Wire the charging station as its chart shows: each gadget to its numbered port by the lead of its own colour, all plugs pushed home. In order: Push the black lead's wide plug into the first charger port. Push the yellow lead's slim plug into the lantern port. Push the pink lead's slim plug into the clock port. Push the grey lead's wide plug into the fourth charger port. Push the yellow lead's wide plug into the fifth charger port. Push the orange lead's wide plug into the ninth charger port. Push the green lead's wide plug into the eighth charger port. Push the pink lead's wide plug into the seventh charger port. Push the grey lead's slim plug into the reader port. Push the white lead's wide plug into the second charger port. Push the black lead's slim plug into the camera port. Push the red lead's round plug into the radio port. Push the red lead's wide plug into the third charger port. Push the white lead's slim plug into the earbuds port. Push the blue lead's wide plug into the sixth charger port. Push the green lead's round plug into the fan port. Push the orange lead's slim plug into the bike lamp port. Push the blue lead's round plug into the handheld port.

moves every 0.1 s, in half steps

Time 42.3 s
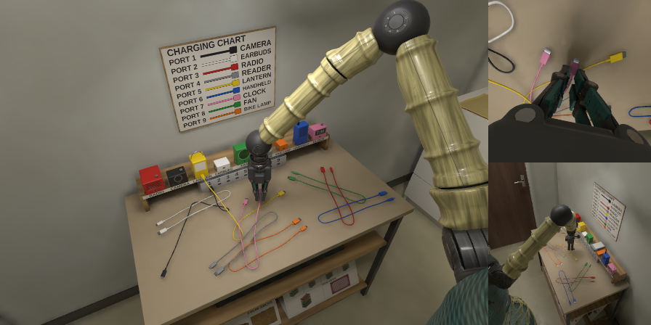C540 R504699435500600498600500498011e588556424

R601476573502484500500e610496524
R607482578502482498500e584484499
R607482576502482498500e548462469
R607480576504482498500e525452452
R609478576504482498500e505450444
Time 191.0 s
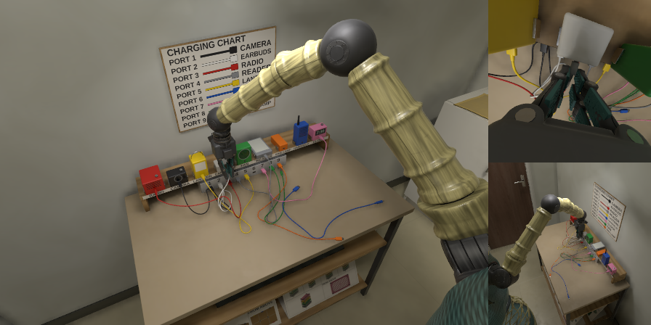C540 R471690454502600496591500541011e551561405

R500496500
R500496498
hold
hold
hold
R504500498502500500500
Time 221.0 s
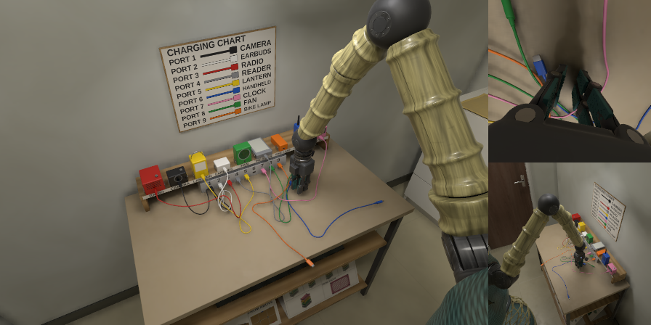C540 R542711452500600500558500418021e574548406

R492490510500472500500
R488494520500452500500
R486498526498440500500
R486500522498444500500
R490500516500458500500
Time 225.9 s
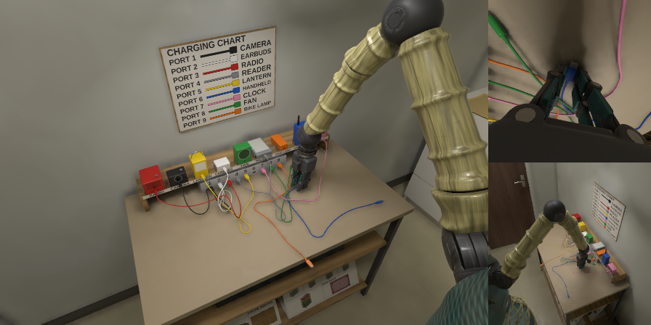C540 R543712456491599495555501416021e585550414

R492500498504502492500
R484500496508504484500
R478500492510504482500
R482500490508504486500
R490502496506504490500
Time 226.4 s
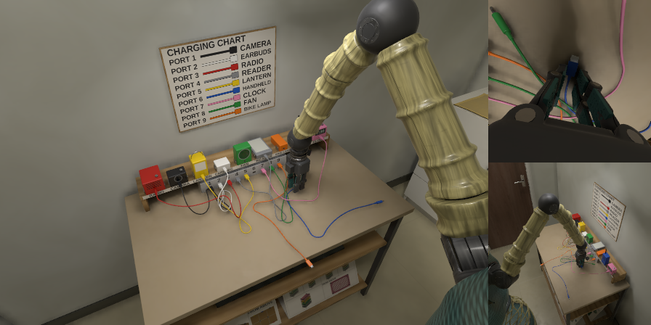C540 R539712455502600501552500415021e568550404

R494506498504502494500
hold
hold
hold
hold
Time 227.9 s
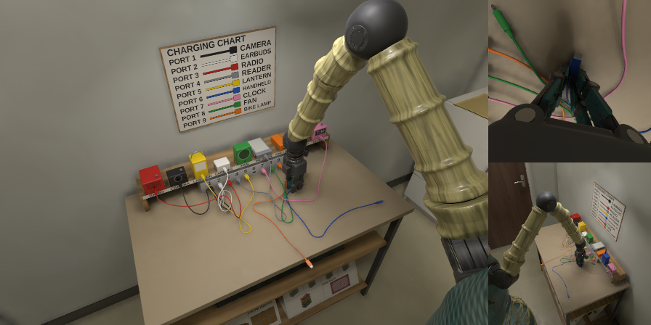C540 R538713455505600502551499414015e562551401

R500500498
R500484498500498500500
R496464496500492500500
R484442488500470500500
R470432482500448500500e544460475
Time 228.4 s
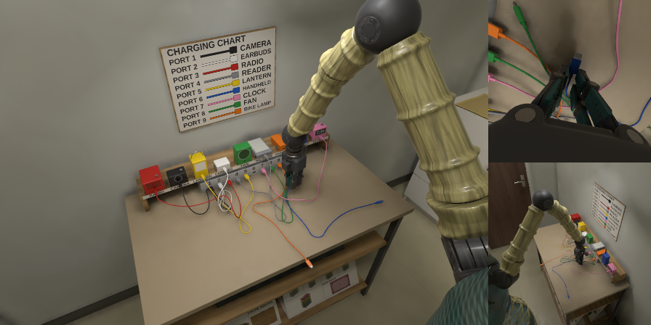C540 R535704453505600503564500423015e565546397

R458440477500432500500
R454458477500424500500
R448472479498420500500
R444480483498420500500
R444490487500420502500e533508536
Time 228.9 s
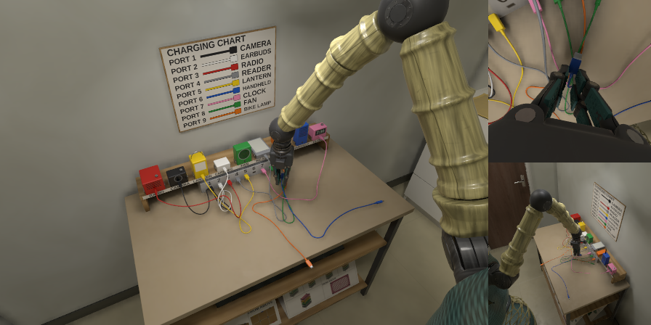C540 R522695448502600506599499484015e575541397

R442496491500420502500e531516546
R440504509498426502500e521530558
R440512527498436500500e511542564
R449524545500456500500e501548564
R463532553500478502500
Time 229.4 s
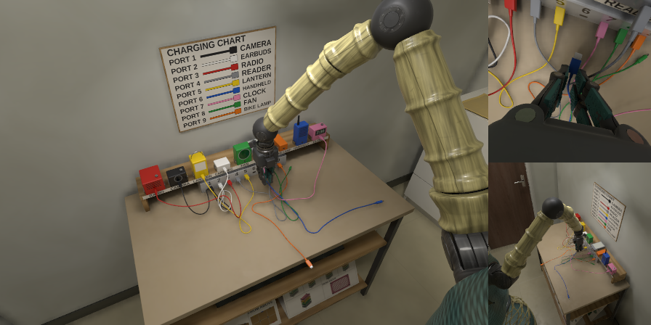C540 R507698454499600505592499539015e579550412

R475536548
R483538536502498502500
R488536526
R492530520
R496524512
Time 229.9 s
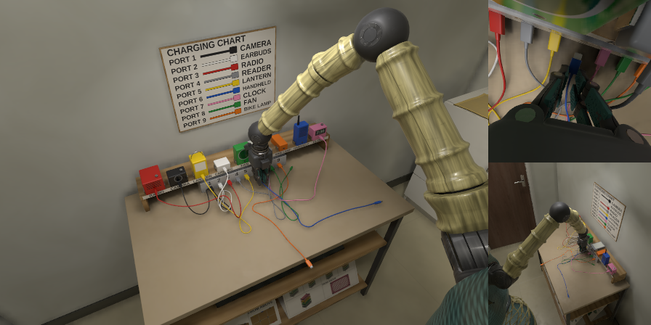C540 R503708462498600505591499541015e574560420

R496514506
R498504502
hold
hold
hold
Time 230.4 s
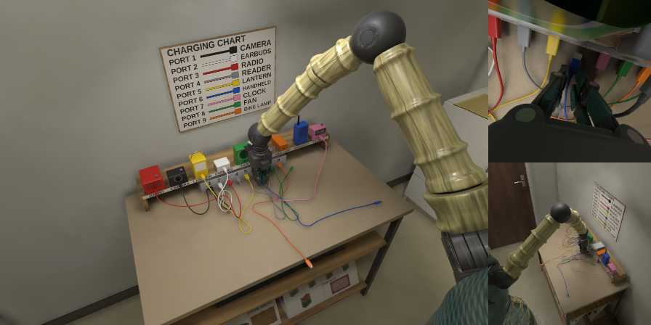C540 R503709463498600506591500541015e573561421

R500500498
R500498500
R498496504
R498494508
R498496508
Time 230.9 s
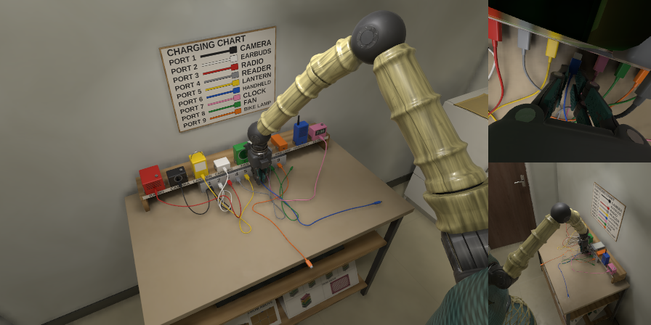C540 R502709464498600505591499541015e573561421

R496498508
R494500510502498502500
R494500510504498502500
R496502510506500504500
R496502510508502504500
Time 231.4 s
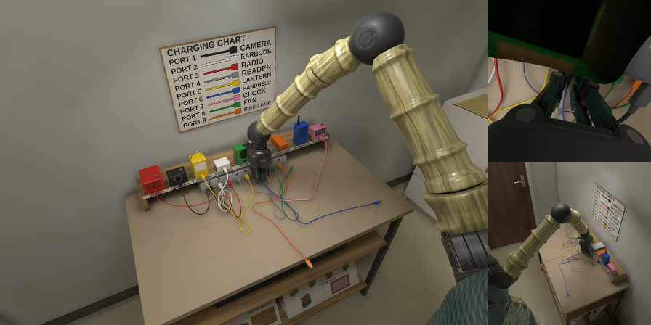C540 R501709466496600508591500542015e572562421

R494502510508500502500
R494500512
R494500514502500502500
R494500512
R494500512
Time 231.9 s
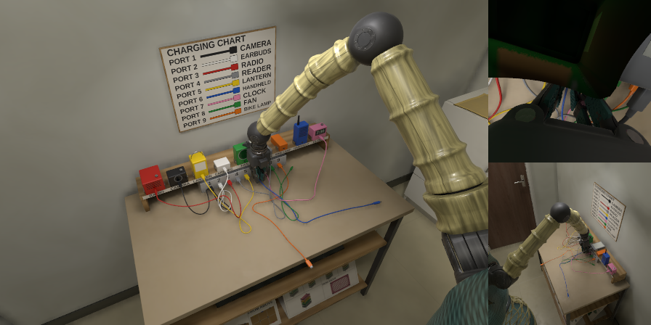C540 R501709468496599509591500542015e571562421

R492500514
R500500500
R500500500502500500500
hold
hold
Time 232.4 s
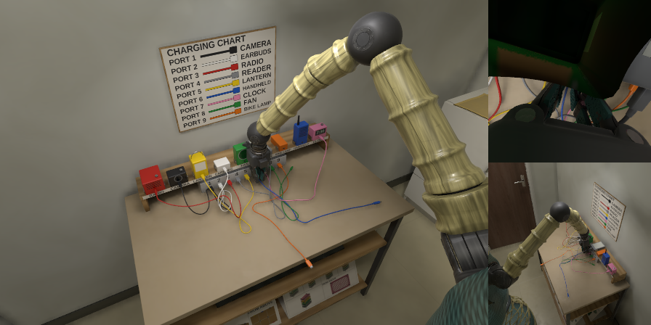C540 R501709468496599510591499541015e571561420

hold
hold
R500500498
R500500496
hold
hold
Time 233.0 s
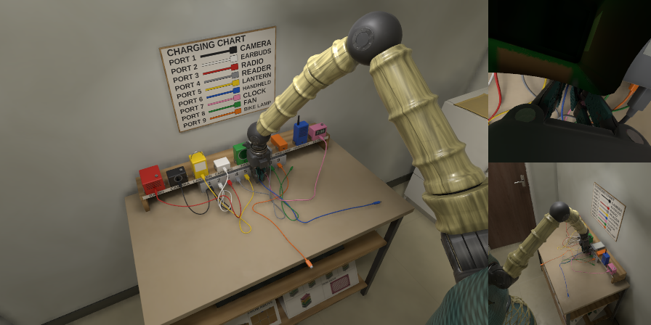C540 R501709468496599511591499541015e570561420

R502500496500500502515
hold
hold
hold
R500488498
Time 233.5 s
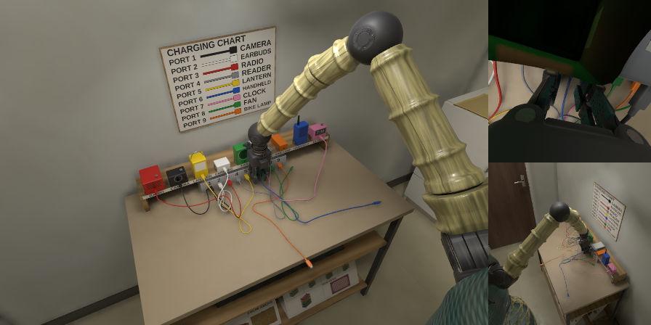C540 R501709467495599511591500541030e571561420

R500470498
R502448496
R502430496
R510420498498506500500e546462481
R528418504496518502500e556460483
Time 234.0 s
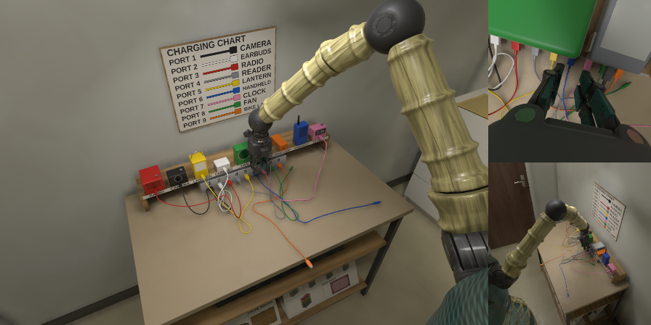C540 R503693467495599510592501538030e578554416

R556436513494538504500e556462481
R586466521492560504500e546470481
R604490529490574504500e540478485
R610498532490580504500e538480489
R602508531492574506500e530486494
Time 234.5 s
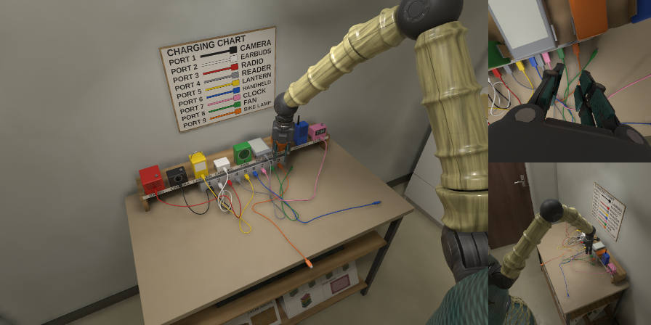C540 R527686474494600505597507478030e592546411

R588524529494562506500e520498504
R560542525496544506500e508512516
R526550516500522504500e496520524
R504552510502508502500e488524528
R496550506504502504500
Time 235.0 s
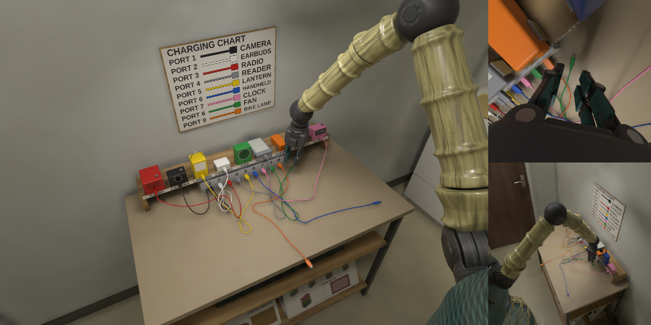C540 R537698480490599505587511452030e594549416

R496546506
R498542504
R498532504
R498520502
R500510500
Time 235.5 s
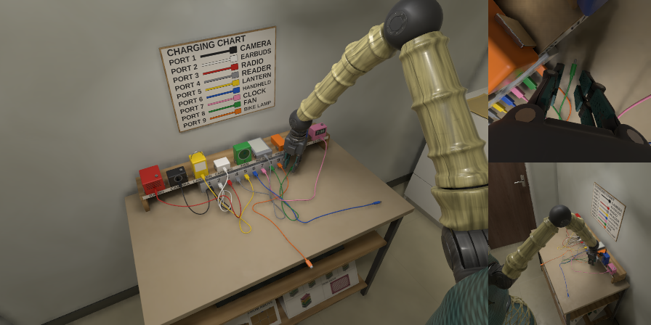C540 R537707481489599506587512452030e591554422

hold
hold
hold
hold
R500508500500492500485
R502518502500484500500
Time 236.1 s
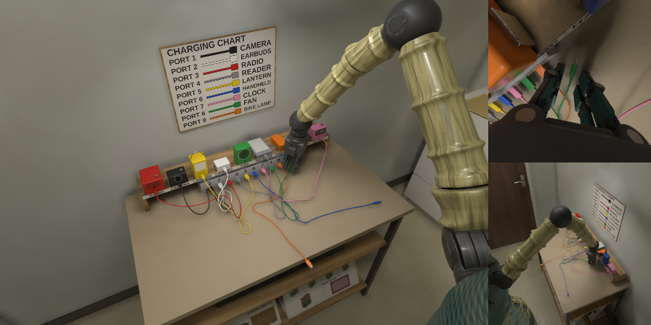C540 R537709481489599506589512456020e591555423

R502526502
R500526500500496500500
R496516492
R496504490
R496504492
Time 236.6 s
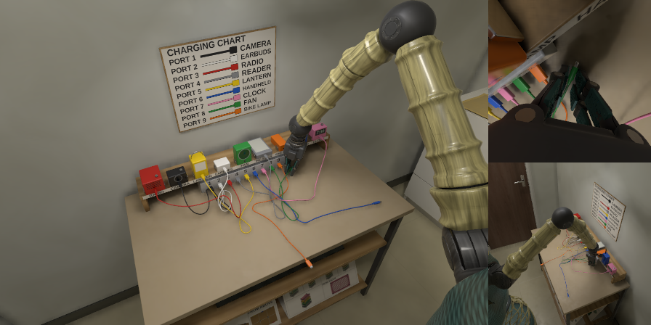C540 R537713480489599506590512459015e590558425

hold
hold
R498504494
R498504492
R498502492
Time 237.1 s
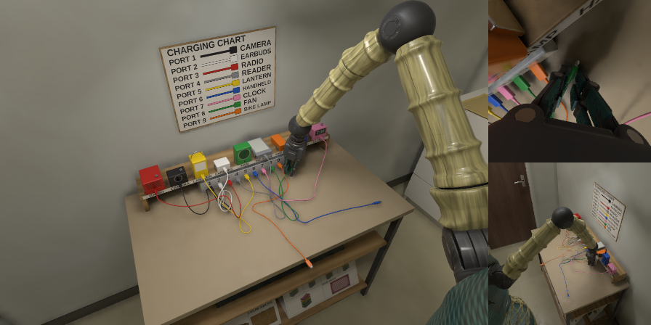C540 R536713480489599505590512459015e589558425

hold
hold
hold
R500502498500500500485
hold
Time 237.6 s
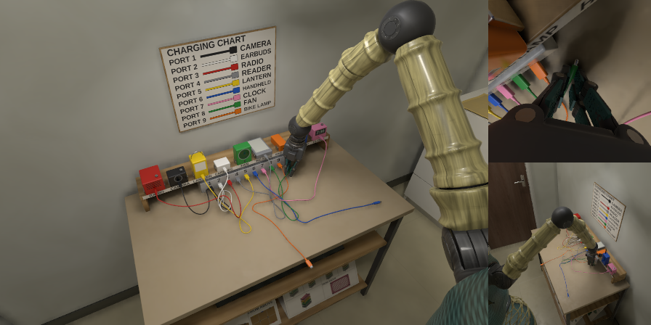C540 R536713479489599505591512459009e589558425

R500502498
hold
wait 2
R500500498
R502484494498500498500
R504462488496500494500
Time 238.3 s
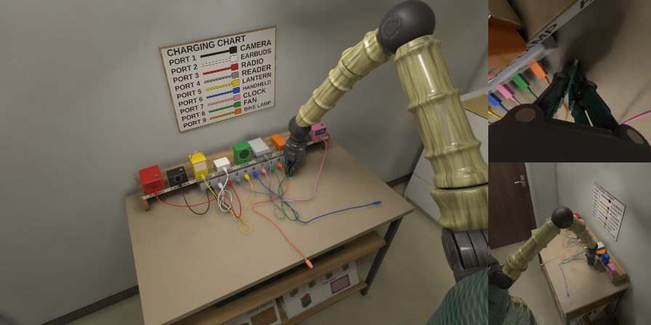C540 R536712479490599505591511459008e589557424

R508434482496500494500e513460462
R508416476498500494500e521450450
R506408470500498492500e515446440
R501408464502496490500
R477422444510484486500
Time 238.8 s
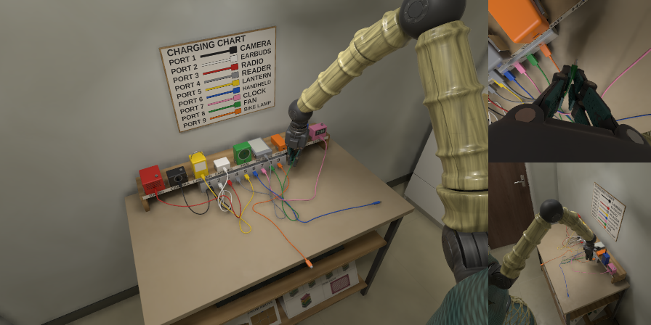C540 R538691472496600504592506460008e592544409

R447440423518468484500
R417464421518444486500
R399482435510426492500e474494474
R389496456502420498500e500512524
R386502472498426502500e505524546
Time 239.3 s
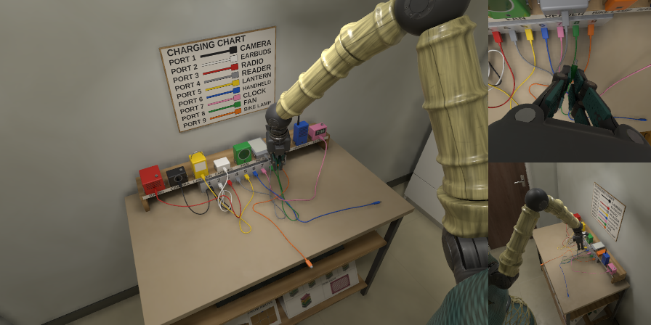C540 R516682455499599516599499513008e581538394

R420500483500452504500e503520538
R468498494500480504500
R498496498
R502498500
hold
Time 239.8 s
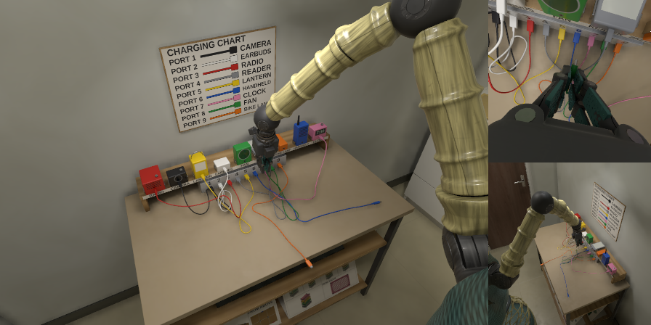C540 R506682453494599515594500534008e582540400

R490502504
R462510517500492500500
R438522529502484500500
R446534533
R472532528
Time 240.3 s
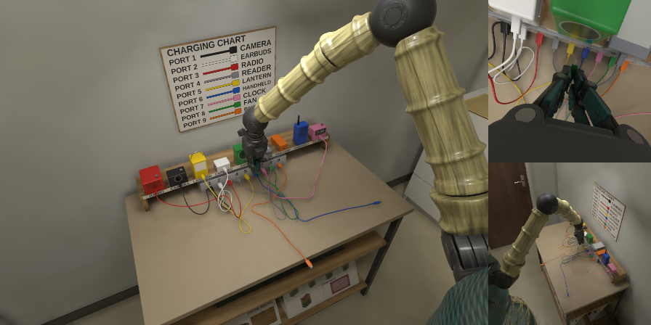C540 R496687458494599515591499540008e574547405

R490520518500498502500
R496510510
hold
hold
R500498500
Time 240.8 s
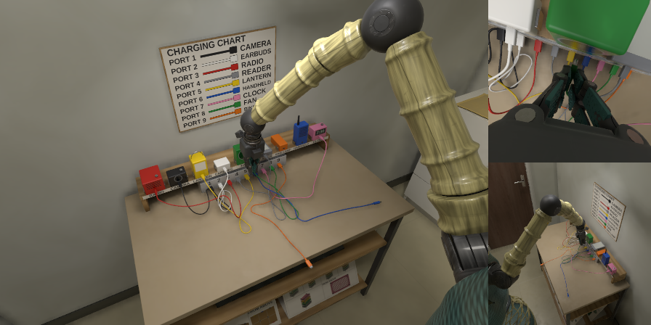C540 R494690461493599515591500541008e573550408

hold
hold
hold
R498498500498500498500
R494498502494500496500
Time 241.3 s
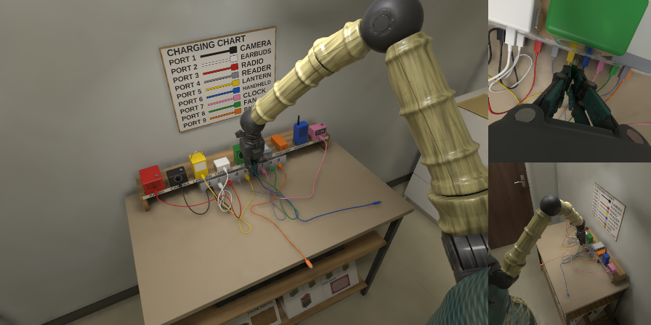C540 R494690461494599514591500541008e572550408

R492498506490500496500
R492498506490500496500
R492496506490500496500
R492498506
R494498508496500500500
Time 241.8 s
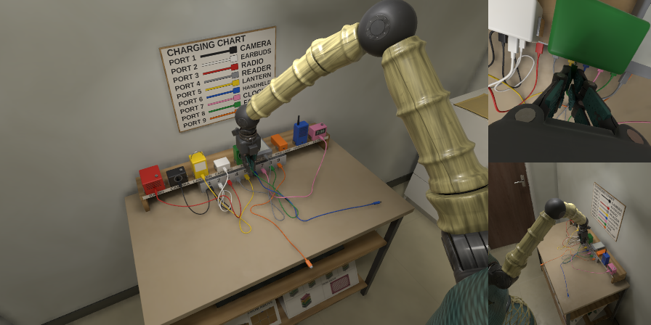C540 R492690463498600506591500541008e573554414

R496498508e504510512
R496498510500500500500e502508510
R494500510e498508508
R494500512
R494500512
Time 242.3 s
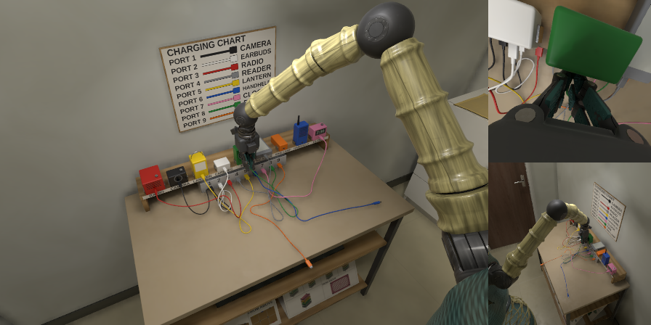C540 R491690465498600505591500541008e574556417

R492500514
R492500514
R494500512
R500500500502500500500
hold
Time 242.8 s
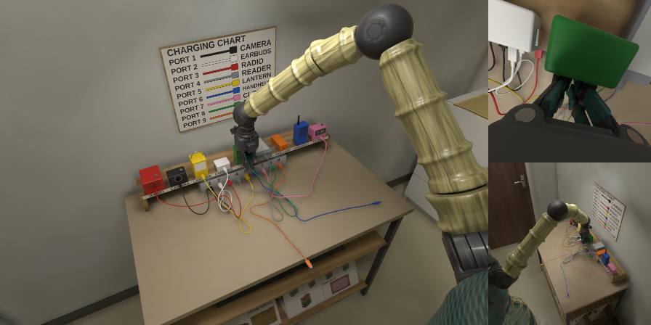C540 R491690466498600505591500541008e573557417

hold
hold
hold
hold
R500500498502500502500
R500500496
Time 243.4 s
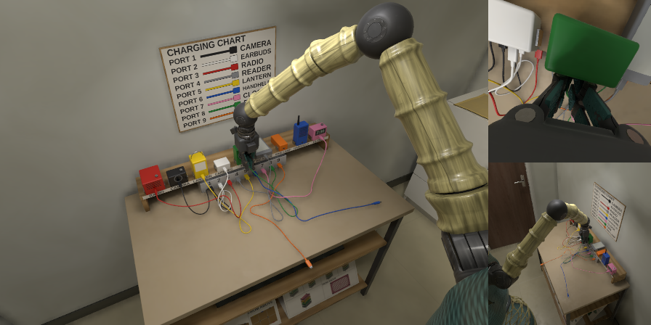C540 R491690466497600506591500541008e573556416

R500500496500500500500
hold
hold
R500498496498500500519
R502496496
R504480492
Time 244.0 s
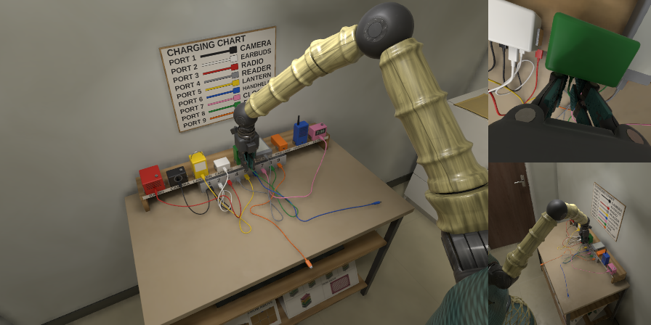C540 R491690465498600505591500541025e574556416

R506462484500508500500
R519456456498530500500
R533462426498554500500
R543480411498572498500e485442408
R543496407496582498500
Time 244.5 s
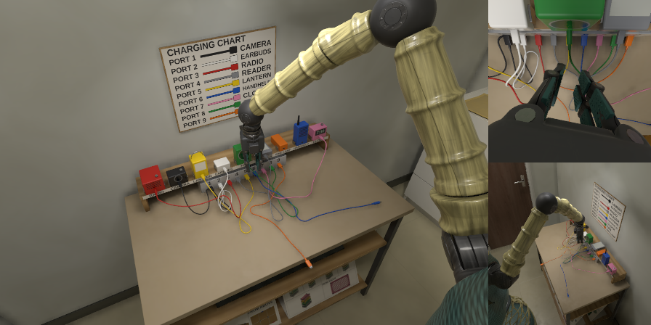C540 R497681452499600505600501506027e574544401

R541508415494584500500
R537510425496584500500
R533512430496584500500
R531514434496584500500e467482428
R531514438498584500500e471486430
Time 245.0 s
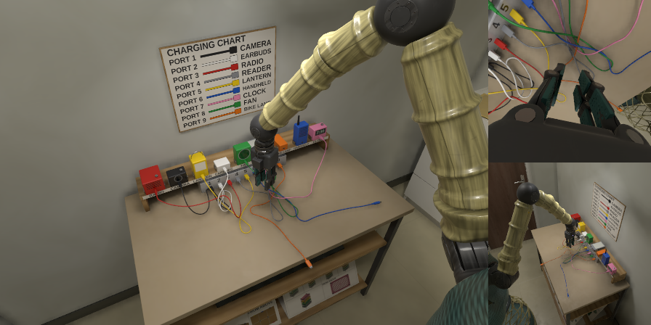C540 R507684431500600501574501433027e565536378

R531514438498584502500e471488428
R531514436498584502500e471492426
R531512436498584502500
R531512438498582502500
R529512438500582502500
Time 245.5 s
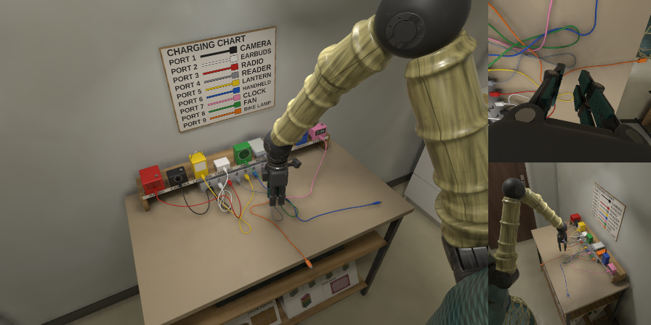C540 R516688415498600500504500400027e558534357

R529514438500582502500
R531514436500582502500e477504422
R533518434500582502500e479506422
R535526428502580502500e477510424
R533538428502568502500e479512444
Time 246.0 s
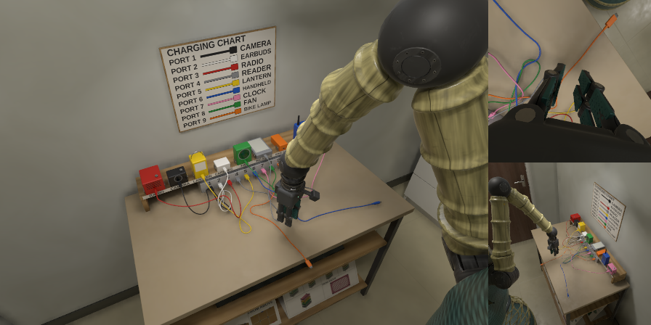C540 R525694398497600504433500426027e552535335

R529544432502552502500e484510470
R525540446502536502500e490508490
R519530460502524502500
R510518474500514500500
R506510486500508500500
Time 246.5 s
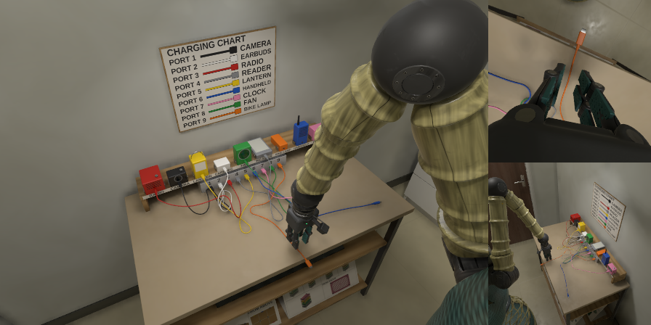C540 R531703385497600507413500451027e549537331

R502506494
hold
hold
hold
hold
hold
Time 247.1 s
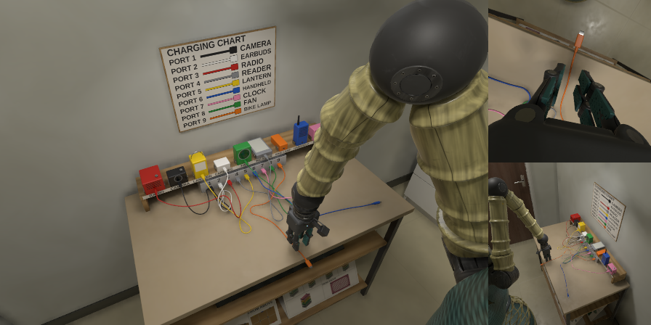C540 R531704384497600507412500452027e548537331

R500500498e500496512
Re500492520
Re496490526
Re494488530
Re493486538
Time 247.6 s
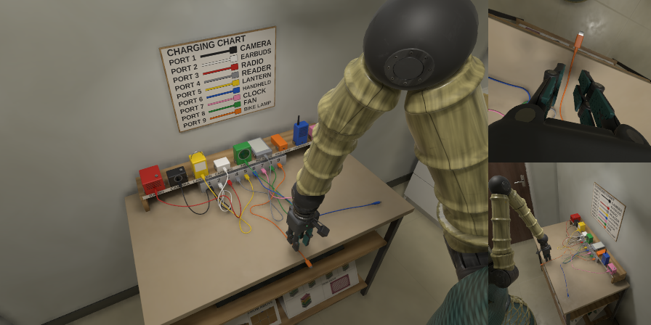C540 R531704384497600507412500452027e548535336

Re493484544
R500502500e495484552
Re495482560
Re495482568
Re497480578
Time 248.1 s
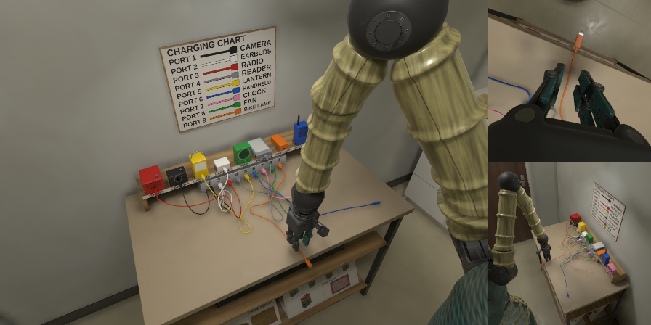C540 R531704384497600507412500452027e546530350

Re499482586
Re503484592
Re505488598
Re505492600
R502500500e505496598
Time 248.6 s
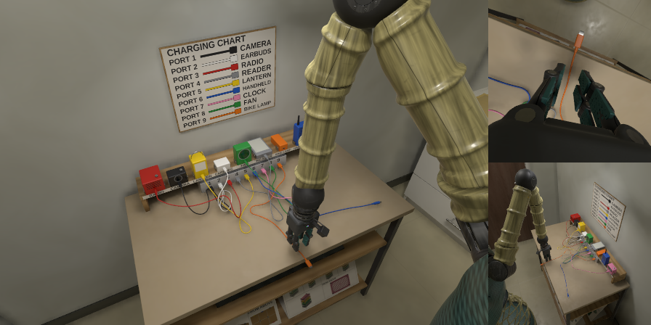C540 R531704384497600507412501452027e546527374

Re505500596
Re505504590
Re503506582
Re501508574
Re497508566
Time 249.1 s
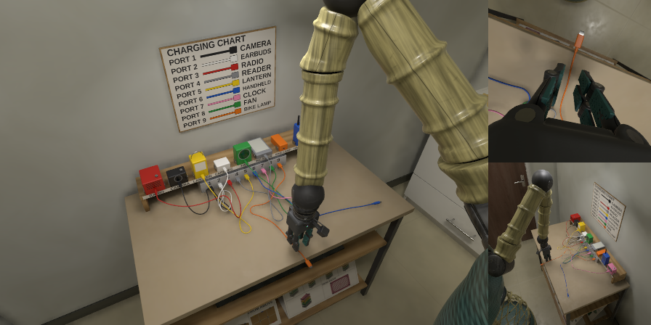C540 R531704384497600507412500452027e545528396

Re497508560
Re497508554
Re495508546
R500498500e495508540
Re495508536
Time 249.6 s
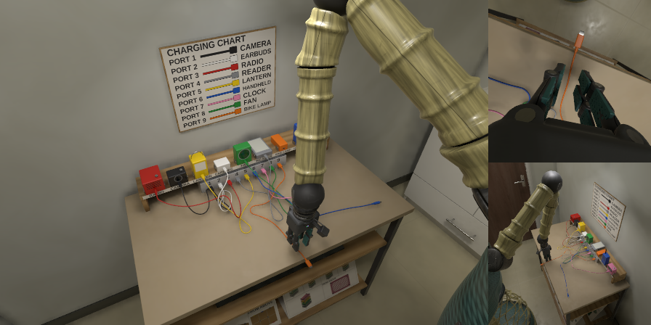C540 R531704384497600507412500452027e544530409

Re498506532
Re496506526
Re498504522
Re498504520
Re498502516
